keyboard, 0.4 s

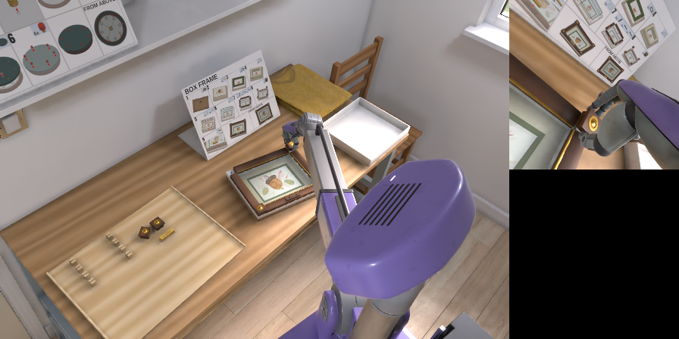R 224 1319 1371, 13 99 5, -49 2 87, 33, tips 16 22 123, 24 69 123, 6 69 122, -8 29 64, -17 31 56. Base. Camera 1390, 5 73 68, 100 -6 0

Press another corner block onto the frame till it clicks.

> a1 r3 i1 l1 x15
